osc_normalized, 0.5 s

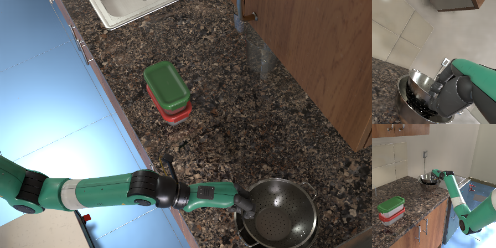R 707 -449 145, 43 -29 -85, 69 -51 52, 0, tips 22 50 152, 32 68 154, 5 69 155. Camera 442 -855 1385, 18 48 -86, 88 -47 -8

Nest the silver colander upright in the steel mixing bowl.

[0.003, 0.001, -0.105, 0.000, 0.000, 0.000, 0.99, 0.000, 0.000, 0.000, 0.000, 0.000, 0.000, 0.001, -0.006, -0.009]
